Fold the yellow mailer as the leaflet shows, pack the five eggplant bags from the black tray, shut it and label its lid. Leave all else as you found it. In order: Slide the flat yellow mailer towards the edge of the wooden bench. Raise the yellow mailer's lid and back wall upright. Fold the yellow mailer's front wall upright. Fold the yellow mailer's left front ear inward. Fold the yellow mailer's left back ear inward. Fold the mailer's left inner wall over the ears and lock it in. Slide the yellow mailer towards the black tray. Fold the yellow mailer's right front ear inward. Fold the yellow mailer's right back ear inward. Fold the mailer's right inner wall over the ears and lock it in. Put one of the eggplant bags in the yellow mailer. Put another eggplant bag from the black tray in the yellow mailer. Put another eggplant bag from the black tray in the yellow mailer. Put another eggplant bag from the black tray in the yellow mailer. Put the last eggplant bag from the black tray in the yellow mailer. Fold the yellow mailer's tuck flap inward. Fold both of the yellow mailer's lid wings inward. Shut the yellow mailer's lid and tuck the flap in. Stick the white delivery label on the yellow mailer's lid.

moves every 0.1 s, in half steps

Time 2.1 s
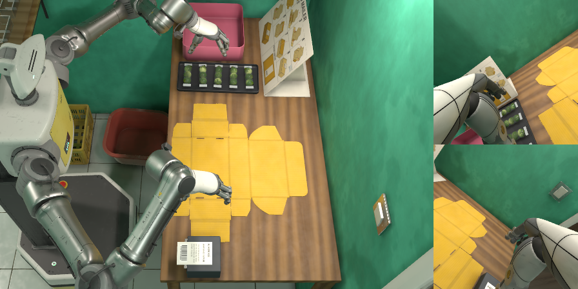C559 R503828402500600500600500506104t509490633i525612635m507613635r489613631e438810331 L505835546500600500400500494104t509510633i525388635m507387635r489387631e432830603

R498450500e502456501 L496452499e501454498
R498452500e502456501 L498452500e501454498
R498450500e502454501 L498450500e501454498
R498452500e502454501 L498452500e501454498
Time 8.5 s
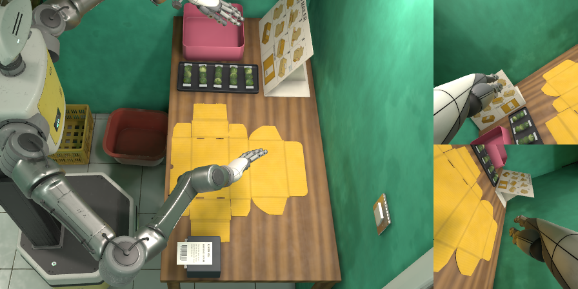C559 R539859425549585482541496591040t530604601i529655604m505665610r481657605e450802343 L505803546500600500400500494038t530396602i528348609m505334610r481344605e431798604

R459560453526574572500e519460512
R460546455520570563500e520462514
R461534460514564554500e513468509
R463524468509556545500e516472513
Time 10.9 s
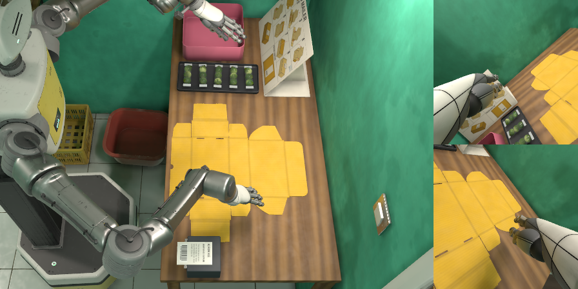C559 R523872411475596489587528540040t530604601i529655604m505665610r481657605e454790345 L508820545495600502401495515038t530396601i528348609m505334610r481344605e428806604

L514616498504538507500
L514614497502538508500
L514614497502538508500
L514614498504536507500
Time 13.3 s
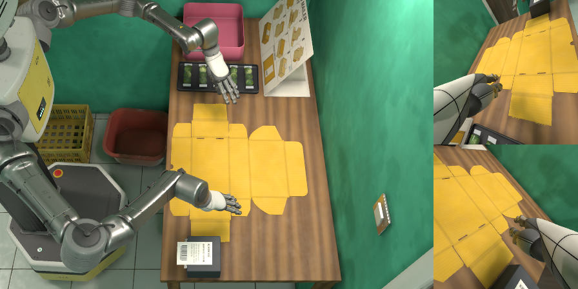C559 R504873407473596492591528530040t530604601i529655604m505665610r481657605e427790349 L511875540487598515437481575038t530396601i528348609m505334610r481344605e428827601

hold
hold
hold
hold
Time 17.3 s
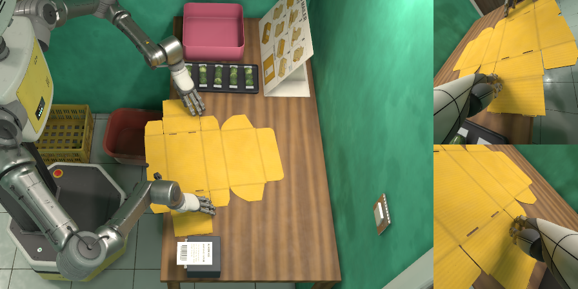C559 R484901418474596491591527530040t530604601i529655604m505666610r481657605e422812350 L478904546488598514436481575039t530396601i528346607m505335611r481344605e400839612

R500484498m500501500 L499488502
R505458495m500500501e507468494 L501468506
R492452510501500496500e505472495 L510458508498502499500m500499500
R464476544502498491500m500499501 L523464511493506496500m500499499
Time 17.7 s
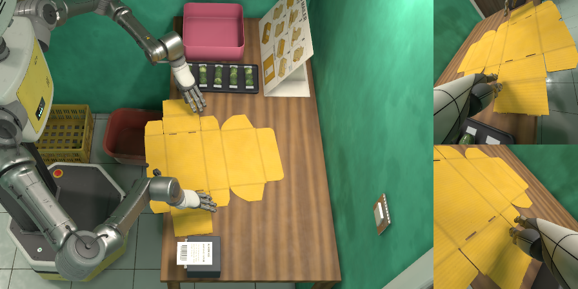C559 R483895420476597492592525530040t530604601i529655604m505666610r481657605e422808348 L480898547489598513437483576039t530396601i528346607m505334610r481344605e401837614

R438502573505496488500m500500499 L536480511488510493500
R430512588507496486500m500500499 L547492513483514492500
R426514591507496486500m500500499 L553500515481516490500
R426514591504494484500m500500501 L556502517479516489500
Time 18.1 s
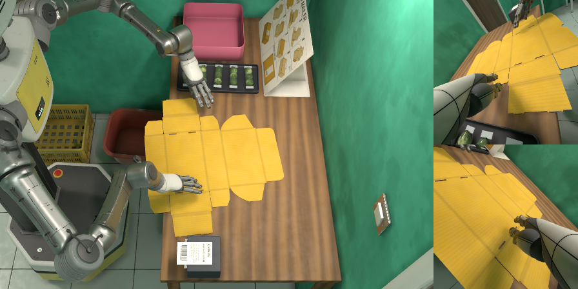C559 R469897437486599495593515534040t530604601i529655604m505666609r481657605e420819350 L490897550496600502445496583039t530396601i528346607m505335610r481344605e404834614

R426514591504494484500e494574534 L555504515479516489500
R424516591507496486500e496576542 L555502515479516489500
R428518591507496486500m500500499 L555502515478516487500i501498498
R434522591507496486500m500502498 L555504515478516487500i501498497
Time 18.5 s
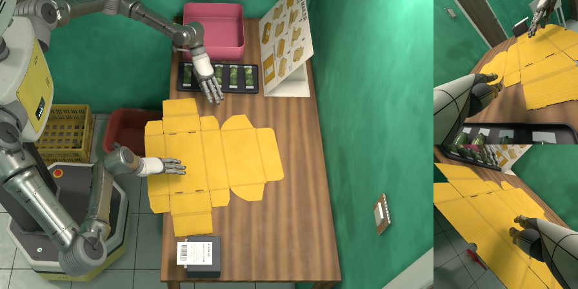C559 R457900453496600498593505536040t530604601i529655604m505666611r481657605e418835358 L501898553502599489454511588039t530396601i528346606m505335610r481344605e409835611

R439526594505496486500 L555502515481516488500
R448530596505498486500m500502498e493582578 L557502514481516488500i500498498
R460534578505500488500m500502497e493564568 L557504514481516488500i499500500
R476534545504500493500 L557504514479516489500i500501501
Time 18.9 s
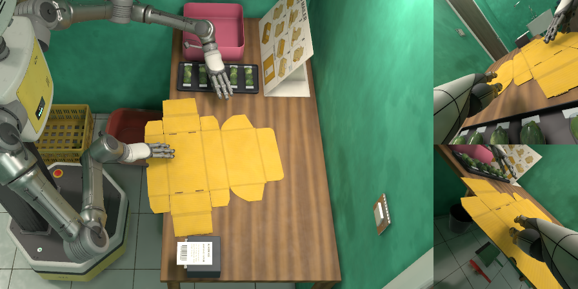C559 R446907473506600502593494537040t530604601i529655604m505667609r481657605e415851373 L514899556509595471467530590040t530396601i529344604m505335610r481344605e419838602

R489532515501500489500m500500499 L541502508483512492500
R498528500501500479500m500498502 L519500501493506496500
R498526499500500469500 L502498500
R498524500499500465500m500499501
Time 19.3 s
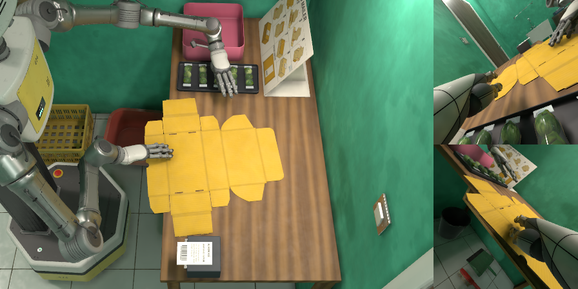C559 R446912474522598503590479537040t530604601i529655604m505665610r481657605e410857375 L519899557511593465472536589039t530396601i529345605m505335610r481344605e426838595

R500526500499500465500e473522509
R505528497499500465500t500499501
R507528496499498465500t500499502
R508528498498500468500
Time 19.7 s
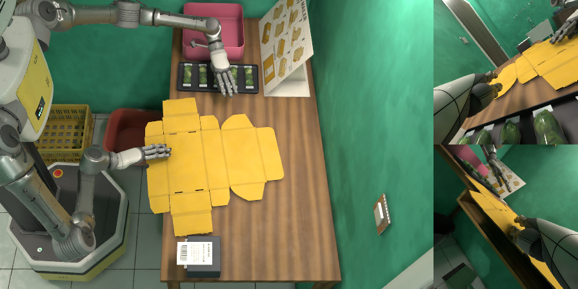C559 R448917474545589503582457538037t531607598i529655604m505665610r481657605e404862377 L519899557511593466472536589039t530396601i529345605m505335610r481344605e426838595

R510526498498500469500
R510526498498500469500t499497504e495514520
R512524497499500473500t499497503
R512520497498500478500
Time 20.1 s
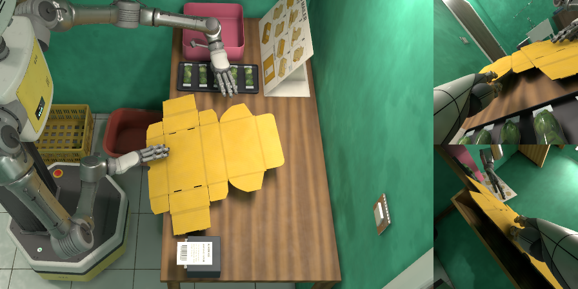C559 R451921474563578503571441537037t531607598i529655604m505665610r481657605e401866381 L519899557511593466472536589039t530396601i529345605m505335610r481344605e426838595

R508514498498500486500t499497504
R503508497499500494500t499496505
hold
Rt499495506
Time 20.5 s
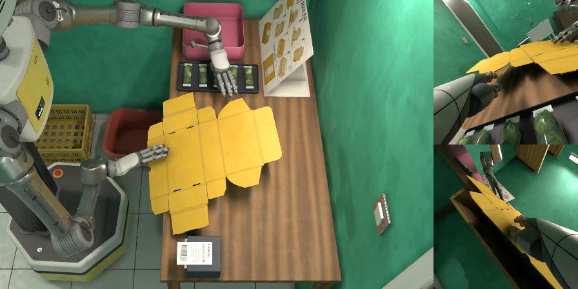C559 R451923474567574503568437538037t531607598i529655604m505665610r481657605e401867383 L519899557511593466472536589039t530396601i529345605m505335610r481344605e426838595

Rt498494507
hold
Rt498494507
L497496497
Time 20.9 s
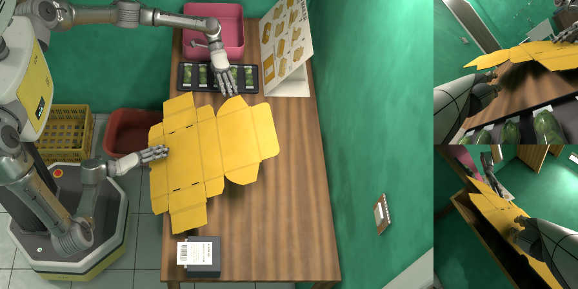C559 R451923474567574503568437538040t530604601i529655604m505665610r481657605e401867383 L519899557511593466472536589039t530396601i529345605m505335610r481344605e426838595

Rt499496505
Rt499496505
hold
hold
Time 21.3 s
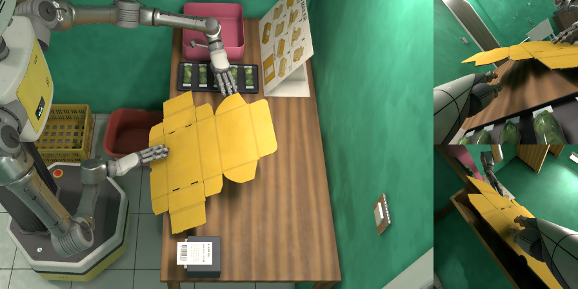C559 R451923474567575503568438538041t530603602i529655604m505665610r481657605e401867382 L519899557511593466472536589039t530396601i529345605m505335610r481344605e426838595

Rt499497503
hold
L500498485
L503498448
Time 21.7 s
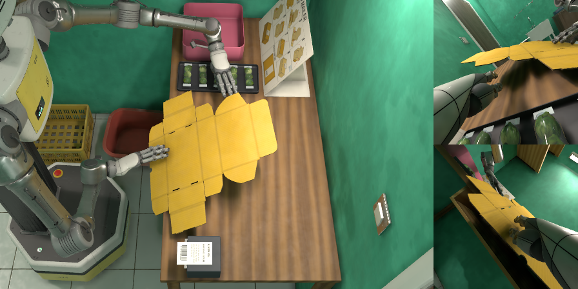C559 R451923474567575503568438538041t530603602i529655604m505665610r481657605e401867382 L519899555511593465472536589039t530396601i529345605m505335610r481344605e426838594

L508496409
L508496395
L510496392e520510466
L508498395
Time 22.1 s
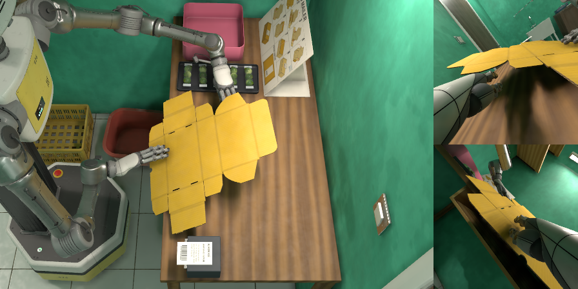C559 R451923474567575503568438538041t530603602i529655604m505665610r481657605e401867382 L522899534510593466472536589039t530396601i529345605m505335610r481344605e429841589

R500496500501500504500t499498502 L507496405
R498484499500502516500 L502496444
R494472500502502531500t500498502 L499496480
R492466502501500537500t500499501e517478477 L498498500500500498500
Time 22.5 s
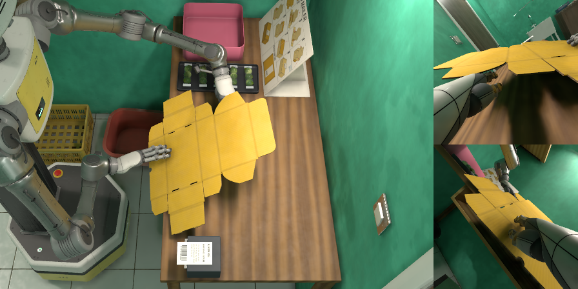C559 R451920474555584503577448537043t530601604i529655604m505665610r481657605e401866380 L523899524510593466472536589039t530396601i529345605m505335610r481344605e431842584

R494464501501498537500t501503498e526472479
R500462500499498537500e532470481 L498498500
R506458499499498537500t501503497e539466482
R514454497499496537500m500500501e547458484
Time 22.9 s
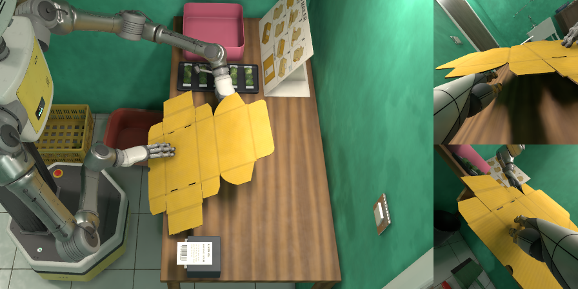C559 R450913474531595503587471539040t530604602i529655604m505666610r481657605e407860376 L523899524511593466472536589039t530396601i529345605m505335610r481344605e431842584

R517454496499496537500e554452484 Li499500499
R517456496499496537500e559446487
R516466496499496535500
R511490493495496530500m499498501 Li500501501
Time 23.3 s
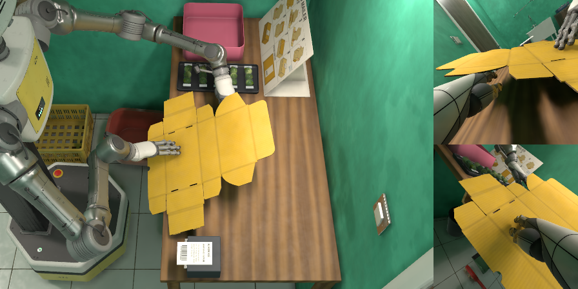C559 R452905473509600502590491542040t530604601i529655604m506666610r481657605e418850373 L523899524511593466472536589039t530396601i528346604m505335610r481344605e431842584

R506516492494496524500m498498502 Li500500501
R504534491491496521500m498499501
R503540489491496521500m499497504 Li501500501
R502532491 Li501498498
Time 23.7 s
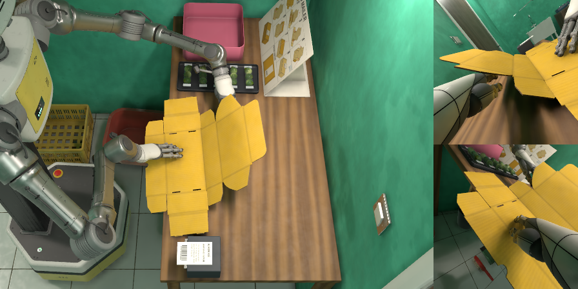C559 R453909472497600498589504546043t530604601i529655604m504671603r481659602e421846374 L523899524511593466472536589039t530396601i528347607m505335610r481344605e431842584

Ri500499501m499495507r500497503
Ri500499502m500494508 Li501498498
Rm500493509 Li502498497
Rm500492510r500497503 Li502499498
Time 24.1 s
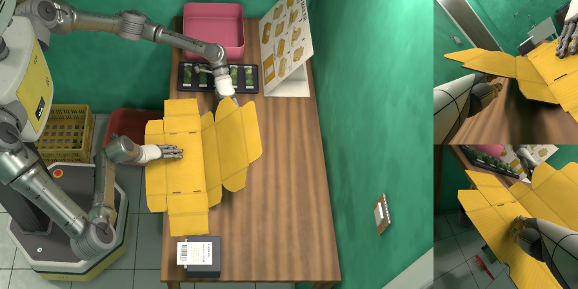C559 R453909472497600498589504546043t530605601i529656604m504671604r481658603e421846373 L523899524511593466472536589040t530396601i529345605m505335610r481344605e431842584

Rm500491510 L493494498i502500499
R497516497m500490511r501497503 L463476493i501498498
R495520495m500490512r501497503 L425456488502500500500
Rm500489512r501497504 L396450489506502500500
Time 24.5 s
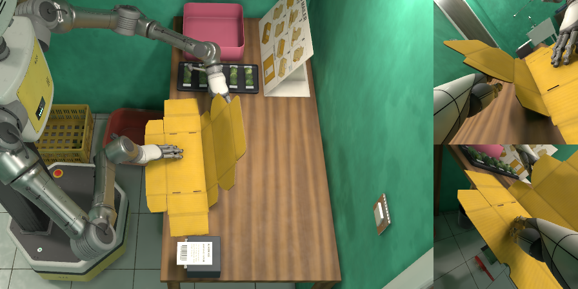C559 R453910472497600499589503546042t531605600i529656604m504670604r481657604e421846373 L514894523511594467472535589041t530396601i529343603m505335610r481344605e425843591

Rm500486515 L384460490509502502500
R497518495i501499501m500487514 L385476492511502503500i501502501e441480569
Ri501498502m501484516 L385492492514502505500i501502502e445480559
Ri501499501m501484517 L389514495516502504500i500501500e447492544
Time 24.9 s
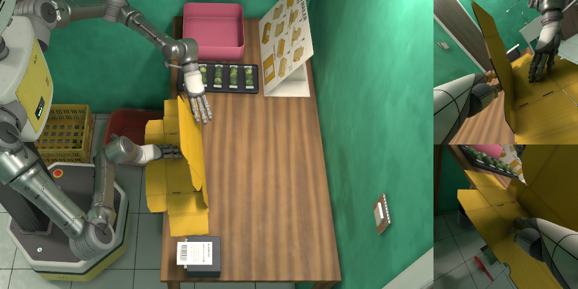C559 R453910472498600499589502546041t531605601i529656604m505669605r481657604e421846373 L490890522508597475471526592041t530396602i530345605m505335610r481344605e412839606

Ri500498502m500483517r500496504 L396532496516502504500i499500500e449508527
Rm500483518 L431528497511502503500t500499498
L470512497t500499499
Rm500482518r500496504
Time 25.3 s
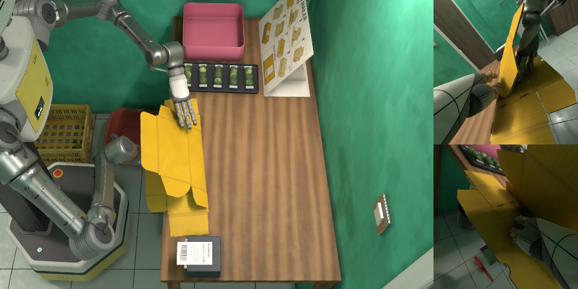C559 R454910472498600499589502546041t530605601i529655604m505669606r481656605e421847373 L479894521506598481471520594039t531394600i529345604m505335610r481344605e404840610

Rm500484517r500496505
Rm500483517
Rm500483517
Rm500482518r500497504 Lt500501501
Rm500481519 L503498497
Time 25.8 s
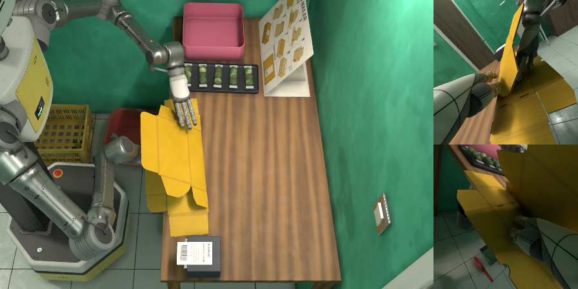C559 R454910472499600499589502546041t530605601i529655605m505669606r481656606e421847373 L479894521506598481471520594038t531394600i529345604m505335610r481344605e404840610

Rr500497503 L532482498496500499500t500502502
Rm500480519r500498502 L570466501489500497500
Rm500479520 L598470502484500496500t499502502
Rm500478521r500497503 L605488500484500496500t499502502
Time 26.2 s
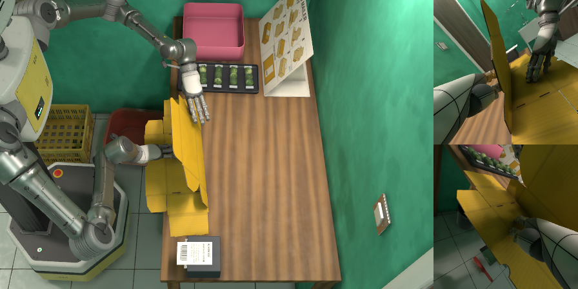C559 R454909472499600499589502546040t530605601i529654605m505668607r481656606e421847373 L494890522508596473472528592040t530396601i529345604m505335610r481344605e411839607

Ri499499501 L605506500486500495500
Rm501477521r500498502 L603518501488500495500
Rm501477521 L599534502491498496500t500499500
R495518495m501476521r500499501 L591544502493498496500
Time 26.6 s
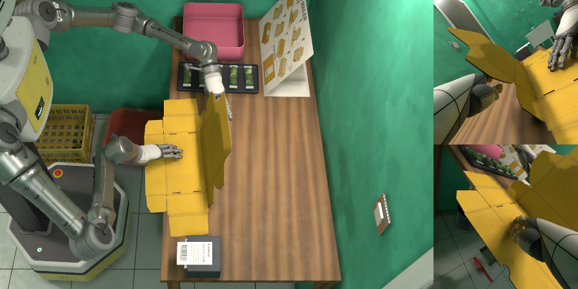C559 R454909472499600499589501546040t530605601i529654606m505668608r481655607e421847373 L515895522510593465472537589041t530397602i529345604m505335610r481344605e423842594

R499504496m501476522 L558534500
R504486499e535472510 L523514500t500499499
R506466490493502514500i501501499m500477520r500501499
R504454476m499479517r500502498
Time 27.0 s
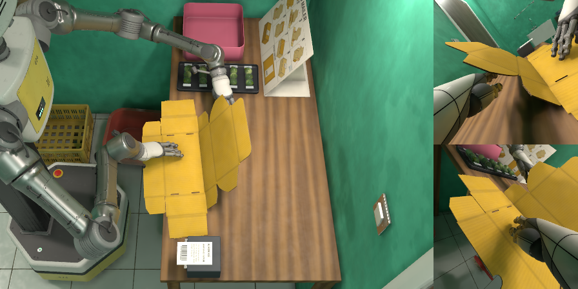C559 R455904471495600497589505546031t530605601i529654605m506651624r481655607e424843373 L521898523511593464473538588040t530395601i529345604m505335610r481344605e429843587

R503466439496506509500
R504484402499510504500m499503498e469456425
R504498379499512502500m500516487e451452411 L497498497500500500500
R503500375499512502500m500519484e445450413
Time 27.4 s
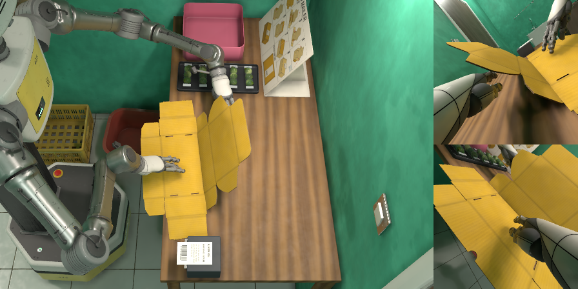C559 R456901452492600497591508540033t530605601i529654605m505653623r481656606e419834359 L520898522511593464473538588039t530395601i529345604m505335610r481344605e429843587

R502502380498512500500m500514488e440450418
R502502380500512500500m500509491e438446425 L498498500
R504500379500510500500
R504500379500510500500
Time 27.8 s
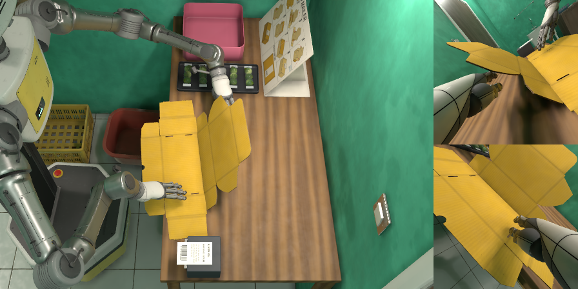C559 R458901427492600497594508533039t530605601i529654605m505665611r481656606e406823343 L520898522511593464473538588039t530395601i529345604m505335610r481344605e429843587

R503502382500512500500
R502504388500512500500
R500520419e467470477
R499538457498504500500e486502495
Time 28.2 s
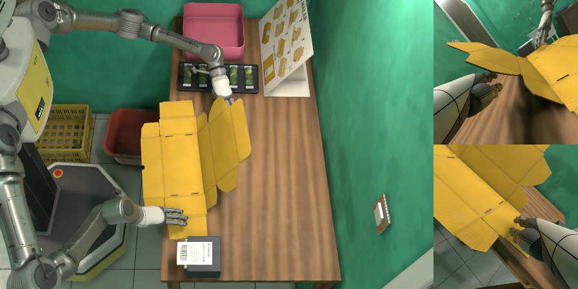C559 R459904407492600498596508527039t530605601i529654605m505665611r481656606e395814334 L520898522511593464473538588039t530395601i529345604m505335610r481344605e429843587

R498552486e498530509
R500554498e499540513
R496540501e503530512
Rm500496505e510512508
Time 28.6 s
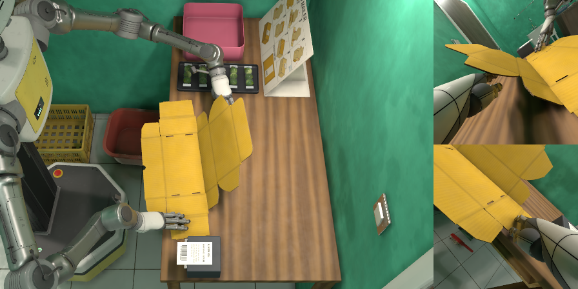C559 R459910406496600498596504526043t530605601i529657602m505672602r481659602e392820335 L520898522512593464473538588039t530395601i529345604m505335610r481344605e429843587

Ri500498503m500493509
Rm500492510
Ri500496505m500490512r500496505
Ri500497504m500490513
Ri500497504m500488514r500495505
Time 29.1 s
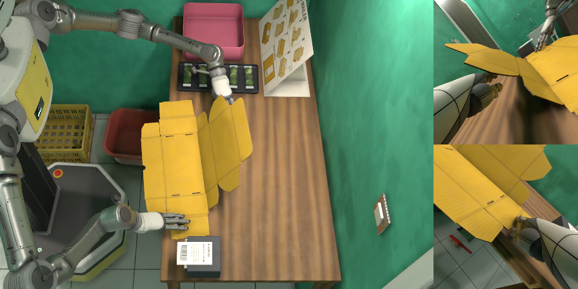C559 R460910406498600499596502526043t530605601i529657602m505671603r481659603e391821335 L520898522511593464473538588039t530395601i529345604m505335610r481344605e429843586

Ri500496504m500488514r500495505 L500500502
Ri500497503m500490512r501495506
R496518499m500489513
Ri500496505m500488514r501495506
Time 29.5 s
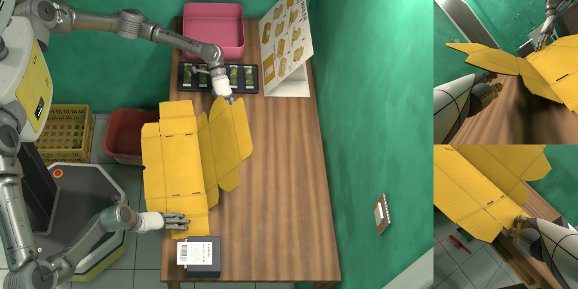C559 R460910406499600499596501526042t530605601i529656603m505670604r481658604e391821335 L520898523511593464473538588039t530395601i529345604m505335610r481344605e429843586

Rm500487514
Rm500486515 L483492498502498500500
R496522499i499495505m500485516r500495506 L445474493504494501500
R494524500m500486515 L412462485507496502500
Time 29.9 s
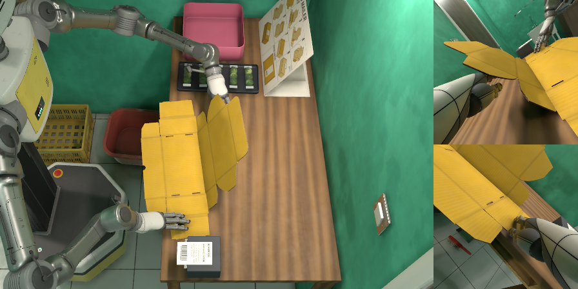C559 R460910406500600499596501527042t530604602i529655605m505669605r481657605e391821335 L513895522512593466470536589039t530395601i529345604m505335610r481344605e425843591

Rm500486515 L401458476509504502500
R494524500m500485516r501496504 L417466467516512504500
Rt500501499r501497503 L441474461524518506500e516466514
Rm501484517r501496504 L459478459531520507500
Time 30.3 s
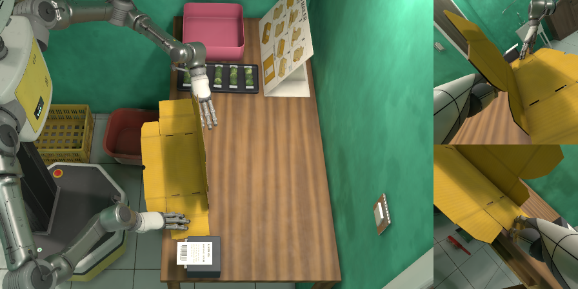C559 R460910407500600499596500526042t530604602i528655604m504669605r481657605e391821335 L498888516507597478477523595040t530396601i529345604m505335610r481344605e420839600

Ri500496505r501495505 L466482457533520508500
Rt500502498m501483518 L468486456535518508500
Rm501482519 L470490454536516505500
Rm501481520 L466500455534512504500
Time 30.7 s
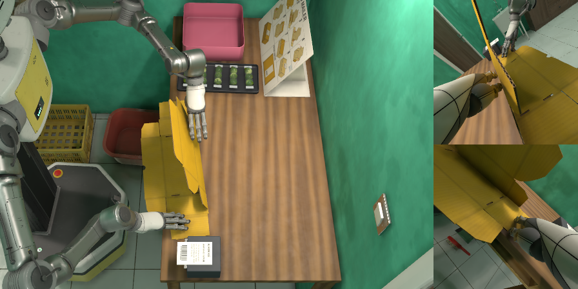C559 R460910407501600499596500527042t530604602i529655605m504669606r481656605e390822335 L492886509501600500487501599040t530396602i529345604m505335610r481344605e430833595

Ri500496504m501480520 L457520461530508503500
Rm501478521 L453538471521504503500t500499499
L461550485
Rm501478521 L472556495504500501500i502500501
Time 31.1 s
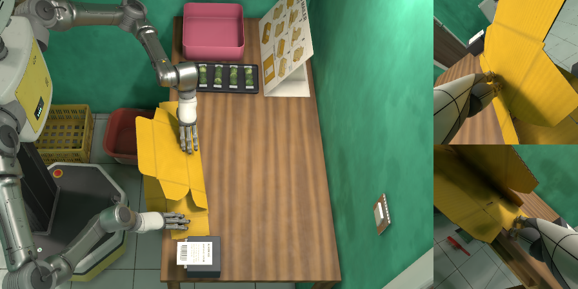C559 R460910407501600499596499527041t530604602i529654605m505668607r481656606e390822335 L483893503499599514490486598040t531395600i526343602m505335610r481344605e432835590

Rm501477521r501496504 L479564499t500501501
Ri500497503r501496504 L483560498t500501501i504503504
Rm501476521 L487548497t499502502i504504505
Rm501477521r501496504 Lt499504505i504505507
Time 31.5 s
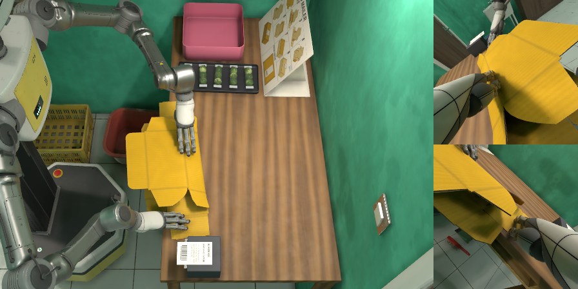C559 R460910407501600499597500526041t530604602i528654606m504668607r481655607e391821335 L482899503500600508489492599039t532390594i527339597m503332606r481344605e428839591

Rm501476521 Lt498506507i505507509
Rm501475522 Lt498508510m503503504
Rt500501498i501498503 Lt498508511i505509511
Rm502474522r502497504 Li505509511m504503505
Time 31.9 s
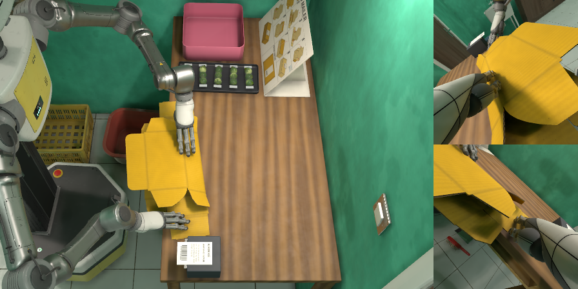C559 R460910407501600499596500526041t530603602i529654606m504668608r481655607e391822335 L482899503500600507489493599039t532391596i527340599m502332608r481344605e427840591

Rt501502497i501499502 Lt498509511i506510511m505504505
Rm502473523r501498503 Li506511512m505504505
Rt501502497i501498502r501499502 Lt497510511i506512512m506505505
Ri501498501m502472523r501499501 Lt497510511m506503504
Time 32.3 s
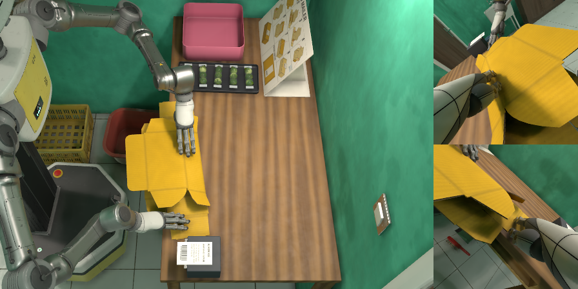C559 R460910407501600499596500526041t530604602i529654606m504668607r481656607e391822335 L482899502500600507489493599039t531394599i529343601m503334610r481344605e428840591

Ri501497503m502472524 Li505511511m506504504
Rt500501500i501499501m502471524r501498502 Lt498509510i505511511
Rm501471524r501500500 Lt497509511i505510511m506504504
Rt500500501i500500499r500500499 Lt497510511
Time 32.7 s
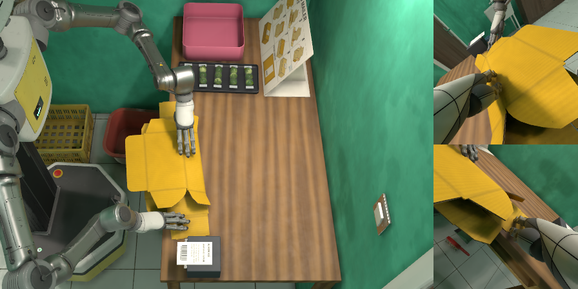C559 R461910407501600499596499526039t531605601i530654606m505667608r482655608e391822335 L482899502500600507489493599040t531395600i530343602m504334610r481344605e428840591

Li504510511
Rr499500499 Li504512513
Ri499499501r499501498 Li503513513m505503503
Ri499501500r499501498 Li502513513
